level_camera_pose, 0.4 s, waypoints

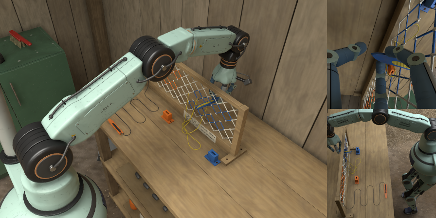R 206 753 883, -12 99 -6, -88 -13 -45, 30, tips 0 -36 147, 15 6 148, -15 7 148. Base. Camera 1742, -1 68 74, 100 1 0
R551688471488599494412487455030t500500500i500500500m500500500 B500500500

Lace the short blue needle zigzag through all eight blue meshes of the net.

R551689471488599494412487455015i493499498m506498498
